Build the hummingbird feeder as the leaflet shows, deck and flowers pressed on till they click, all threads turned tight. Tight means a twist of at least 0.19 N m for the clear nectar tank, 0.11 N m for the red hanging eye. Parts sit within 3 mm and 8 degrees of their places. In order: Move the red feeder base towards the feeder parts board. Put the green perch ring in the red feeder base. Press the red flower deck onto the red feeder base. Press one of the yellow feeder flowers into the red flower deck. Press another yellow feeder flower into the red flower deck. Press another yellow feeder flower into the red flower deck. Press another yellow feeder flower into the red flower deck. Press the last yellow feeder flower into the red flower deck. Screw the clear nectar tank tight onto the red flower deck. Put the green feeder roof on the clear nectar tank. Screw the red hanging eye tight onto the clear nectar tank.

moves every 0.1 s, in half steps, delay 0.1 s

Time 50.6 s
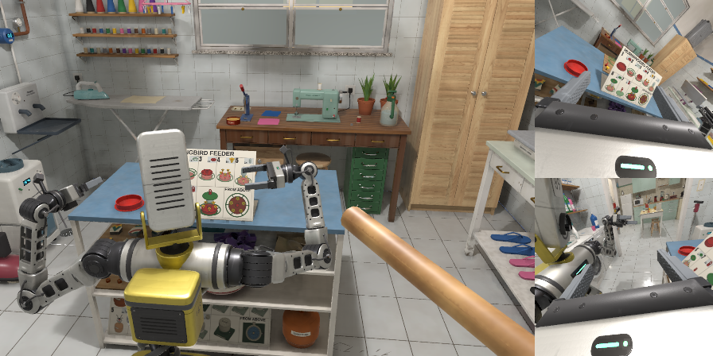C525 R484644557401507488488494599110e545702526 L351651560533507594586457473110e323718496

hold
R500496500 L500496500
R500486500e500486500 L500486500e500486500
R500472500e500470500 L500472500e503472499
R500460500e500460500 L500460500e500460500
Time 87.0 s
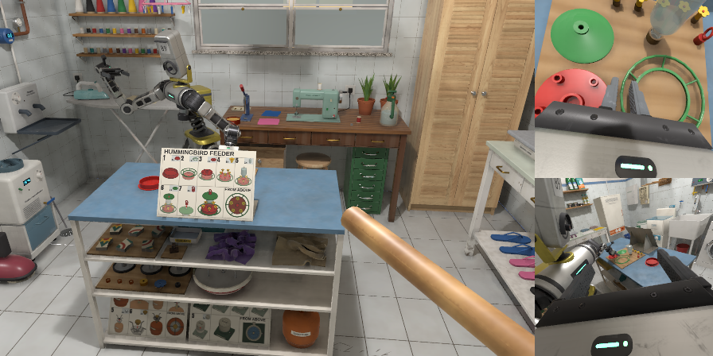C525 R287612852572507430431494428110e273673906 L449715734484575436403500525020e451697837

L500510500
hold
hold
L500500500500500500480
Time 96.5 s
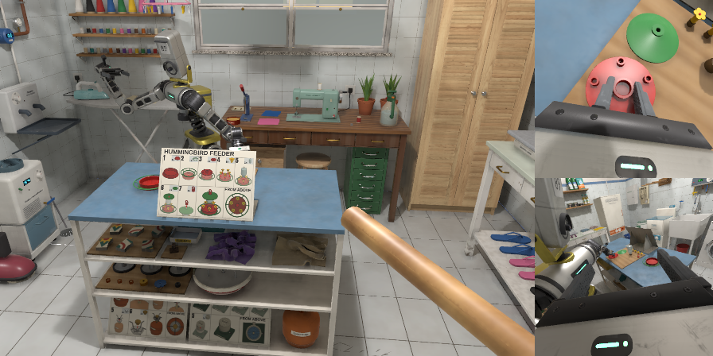C525 R287612852572507431431494428110e273674906 L471717739516574435403501477032e447699842

hold
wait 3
L491482500500506500500
L476466498500514500500
L454466498500524500500
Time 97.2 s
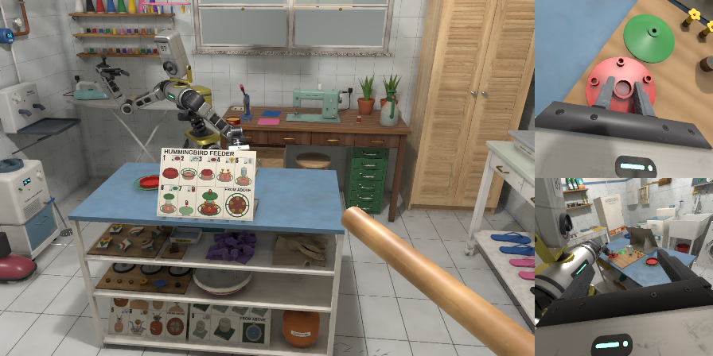C525 R287612852572507431431494428110e273674906 L470714739514574434402501480032e447698842

L432472496500532500500
L422476490500536500500
L418482488500538500500e511496483
L418486488500538500500
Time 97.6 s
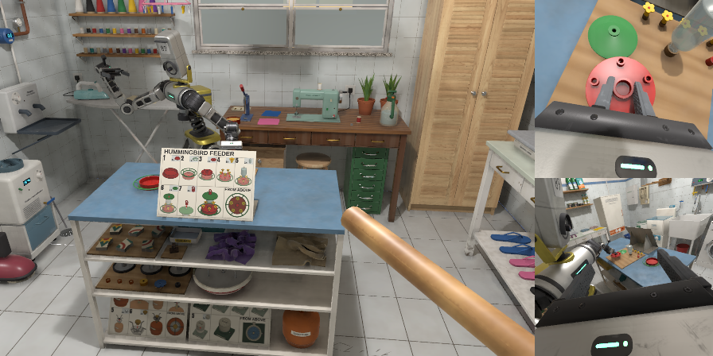C525 R287612852572507430431494428110e273674906 L455708737498574433400501504032e451695841

L418486488499538502500
L419488486502538501500
L420490484502538501500
L420490484500538500500
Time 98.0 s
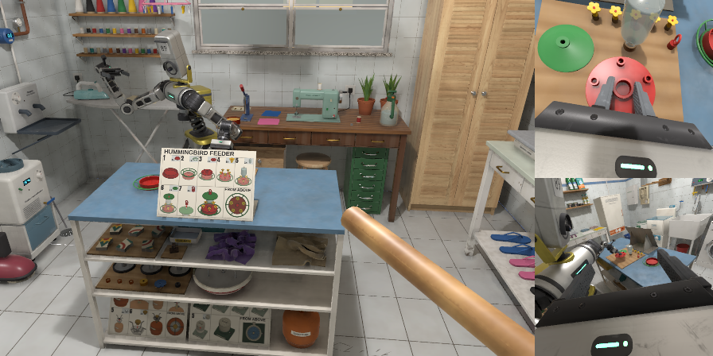C525 R287612852572507430431494428110e273674906 L437706734479574437406501533032e454694836

L420490484499536502500
L419492482499536502500
L420494480500538500500
L422494481500538500500
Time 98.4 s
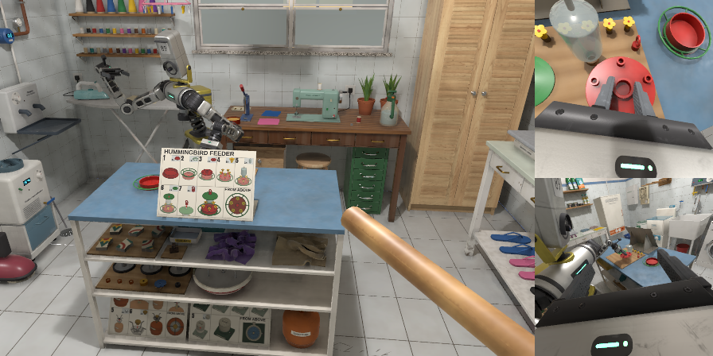C525 R287612852572507430431494428110e273674906 L419704730461574445419500558032e457694825

L423494479500538500500
L424496477500536500500
L425498478500536500500
L425500478499538502500
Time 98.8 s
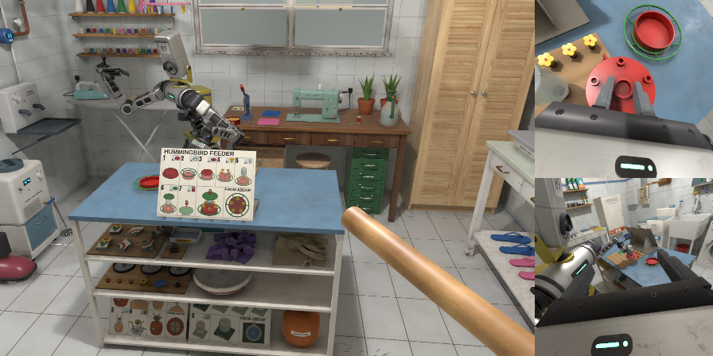C525 R287612852572507430431494428110e273674906 L402703725448574459438500579032e459692810

L427502475499538502500
L426502472500536500500
L428504473500536500500
L429508471500536500500
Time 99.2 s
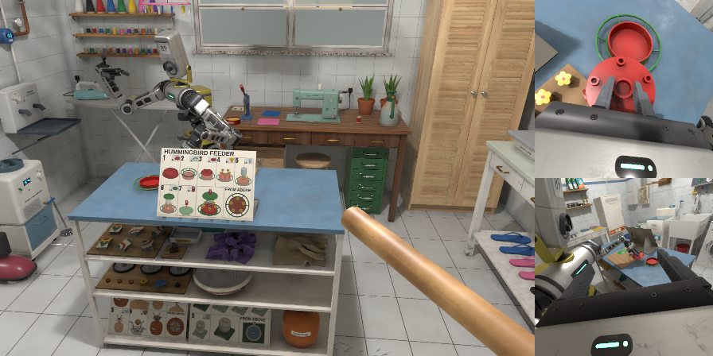C525 R287612852572507430431494428110e273674906 L385704719438574476464500593032e456688792

L432510470499536502500
L436514468499536502500
L440516468500536500500
L455514474500528500500e460478447
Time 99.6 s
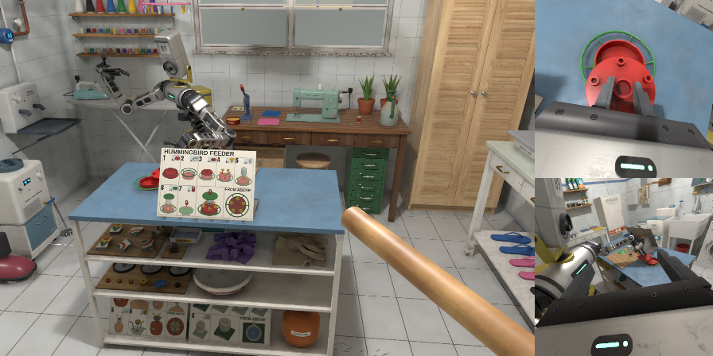C525 R287612852572507430431494428110e273674906 L370707712433574494491500600032e449682775

L472512480497518501500
L485508490
L493502496500502500500
L498500499
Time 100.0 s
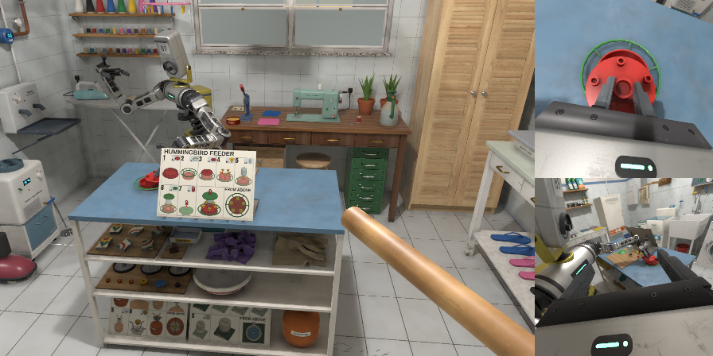C525 R287612852572507430431494428110e273673906 L365709709433574501503501600032e443679766

hold
hold
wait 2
L478502502
L457504504
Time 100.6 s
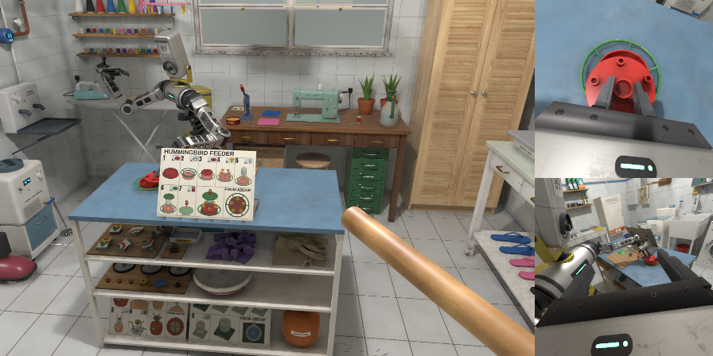C525 R287612852572507431431494428110e273674906 L364709709433574502503500600032e443678766

L456510502
L468516501
L484516500
L496514500
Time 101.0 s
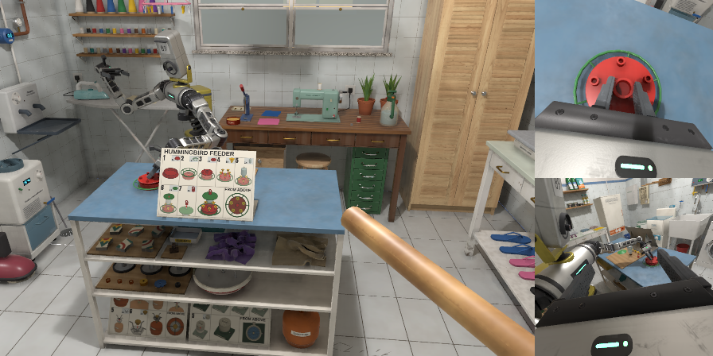C525 R287612852572507430431494428110e273673906 L356712709433574502503500600032e439678763

L502516501
L504520500
L504520500
L507528499
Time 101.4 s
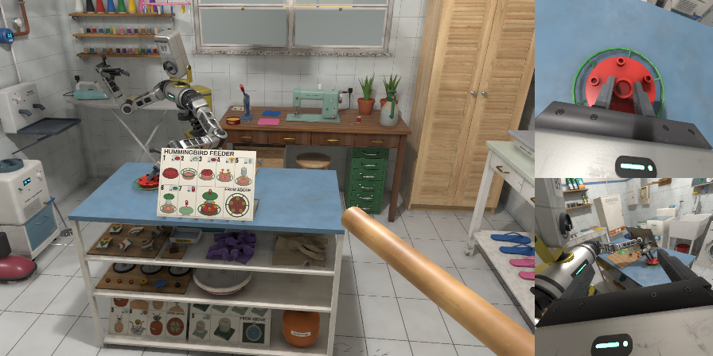C525 R287612852572507430431494428110e273673906 L356714709432573502503501600032e438679764

L507534499
L509538500
L509536500501500494500
hold
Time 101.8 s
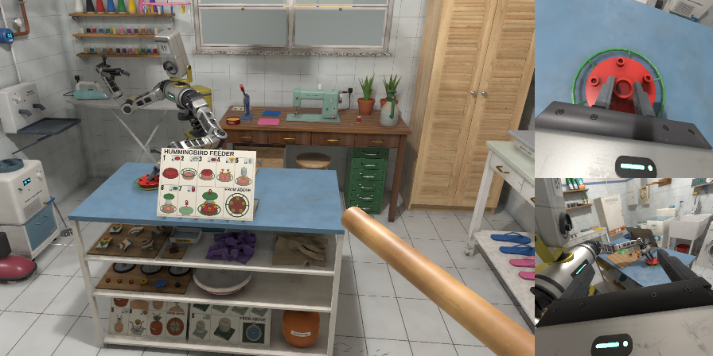C525 R287612853572507430431494428110e274674906 L356714709430572502504501600033e438680764

hold
L504520500
L502508501
L500502500
L500500500500500496512
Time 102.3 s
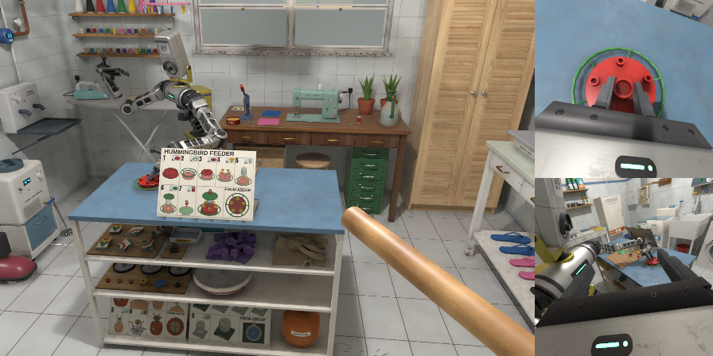C525 R287612852572507431431494428110e273674906 L356714709432573502504501600032e438680764

hold
hold
hold
L500496500
L500484500500498500500
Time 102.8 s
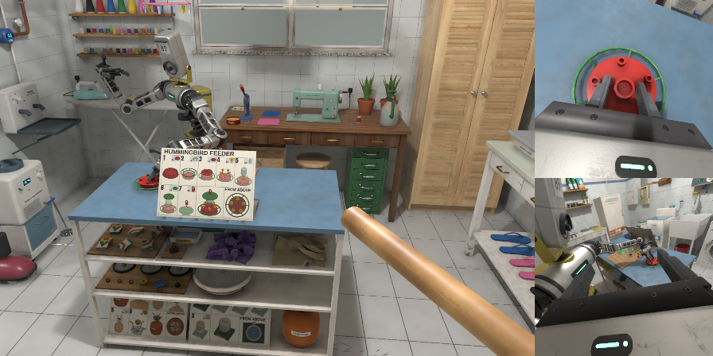C525 R287612852572507431431494428110e273673906 L356714709433574502504501600044e438679763

L503472499500494500500
L512474495500484500500
L522480489500472500500
L530486486502466501500
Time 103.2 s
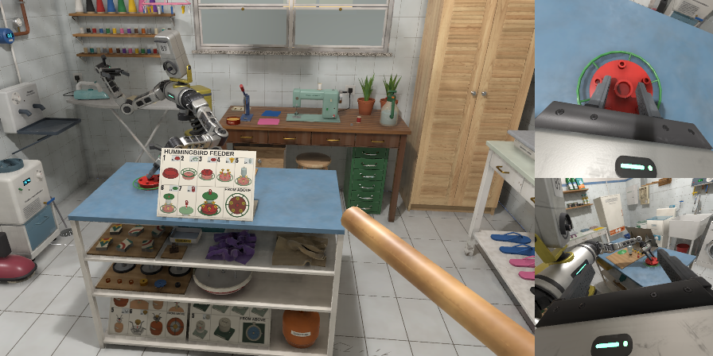C525 R287612852572507431431494428110e273673906 L357709708433574498498501600044e440677764

L534490487499464502497
L536494488499462502500
L537496486500462500500
L537496486500464500500
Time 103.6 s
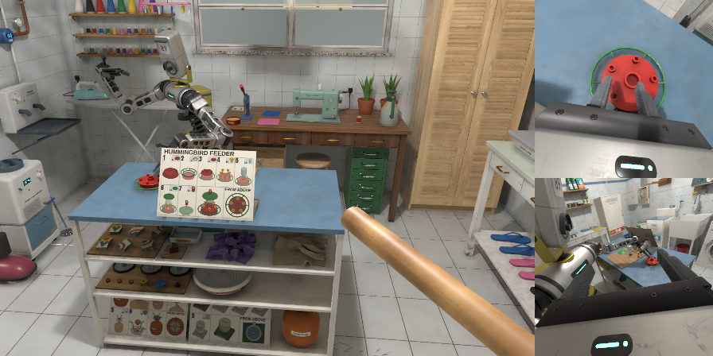C525 R287612852572507431431494428110e273673906 L364707706435573479470501596041e446680770

L537498486500464500500
L537498486500462500500
L537498486500462500500
L539500487500464500500
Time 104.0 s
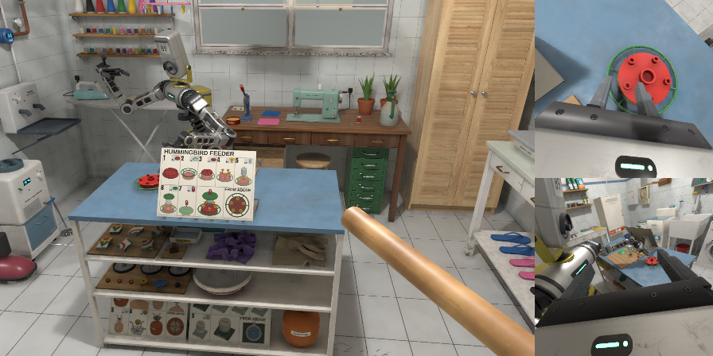C525 R287612852572507431431494428110e273673906 L373706703444573462445501583041e450683776

L541502488500464500500
L541500488499464502500
L541500488499464502500
L541502488500462500500
